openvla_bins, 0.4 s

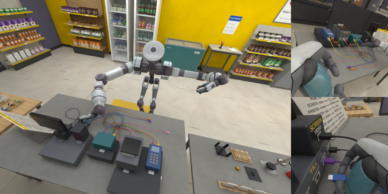R -604 300 1069, -28 95 12, -94 -30 17, 3, tips 24 40 134, 29 71 136, 9 57 78. L 525 -74 1147, -73 20 65, 45 -58 68, 10, tips 24 -37 133, 26 -80 135, 9 -54 93. Base. Camera 1013, 9 -74 -67

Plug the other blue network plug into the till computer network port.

126 136 122 128 128 128 0 128 128 128 128 128 128 128 128 128 128 128 128 128 128 128 22 128 128 128 128 128 128 128 128 128 128 128 128
